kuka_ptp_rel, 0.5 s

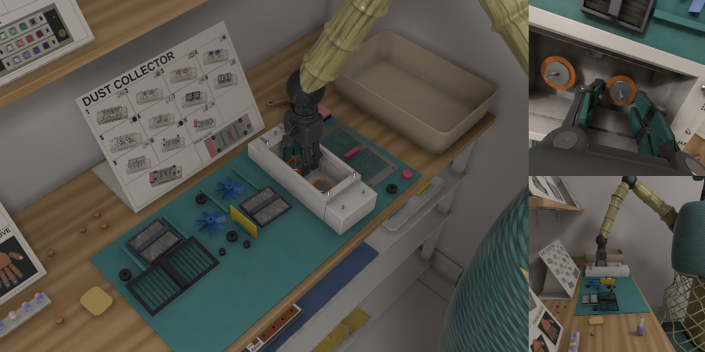R joints 130 5 10 109 -27 -24 123, 700 -173 38, 0 0 -100, 100 -9 0, 53. Torso joints 643. Base. Camera 82 604 1124, 45 -47 -76, -73 -69 0

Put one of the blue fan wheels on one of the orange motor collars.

PTP_REL {A1 4.51, A2 1.30, A3 1.00, A4 1.11, A5 0.50, A6 -3.84, A7 -0.53}
GRIP(52.9)
SET_torso({t1 -1.0})
